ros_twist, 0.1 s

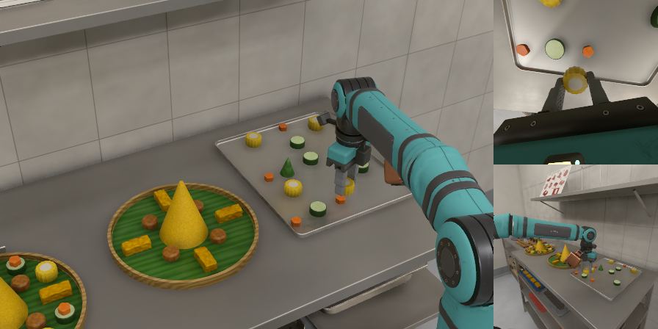R 629 -106 87, 0 -1 -100, 50 -87 1, 39. Base. Camera -423 566 1023, 75 -31 -58, -37 -93 2

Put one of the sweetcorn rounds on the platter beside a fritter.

twist: {linear: {x: -0.035, y: 0.234, z: 0.002}, angular: {x: -0.01, y: 0.00, z: 0.07}}
gripper: {position: 0.036}
cmd_vel: {linear: {x: 0.000, y: 0.000}, angular: {z: 0.00}}
